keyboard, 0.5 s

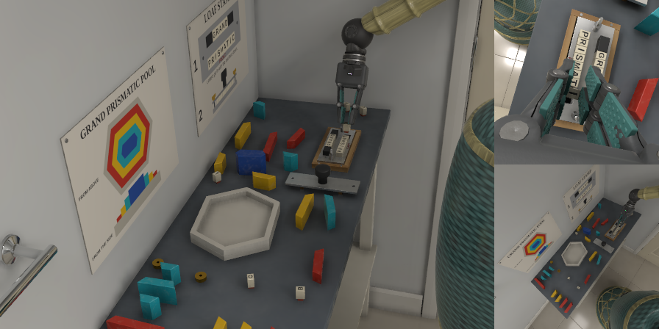R 231 853 1605, -17 86 -48, -95 0 32, 17. Base. Camera 1791, -3 52 85, 100 5 0

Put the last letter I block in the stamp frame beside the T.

> f3 x4
